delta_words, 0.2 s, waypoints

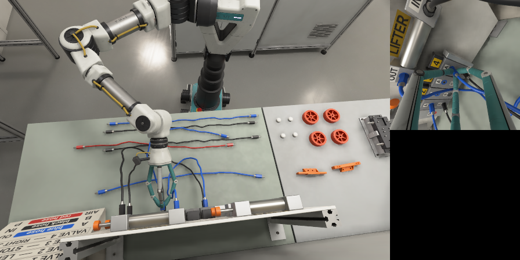R -66 786 35, 6 46 -89, -3 89 46, 7, tips 0 -10 196, 9 5 199, -7 7 198. Base. Camera 904, 6 93 37, 100 -6 0

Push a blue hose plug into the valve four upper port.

R right 1 up 2 near 15 tipaway 0 open 53t500532484i453472469m544471470 B500500500
